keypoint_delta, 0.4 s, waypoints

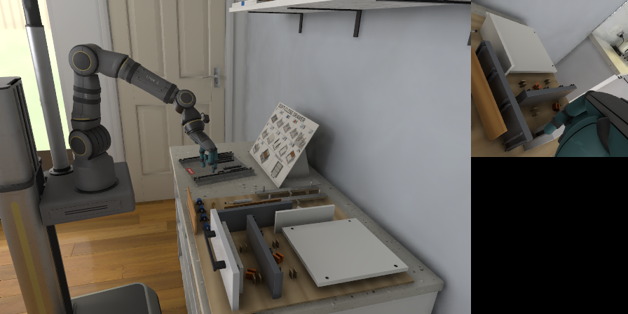R -79 421 963, -1 100 1, 65 1 -76, 23, tips 13 15 104, 13 64 105, 5 37 63. Base. Camera 627, 1 37 93, 100 -2 0

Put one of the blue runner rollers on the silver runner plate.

R483642501517500512484499485t500499500i500502500m500500500
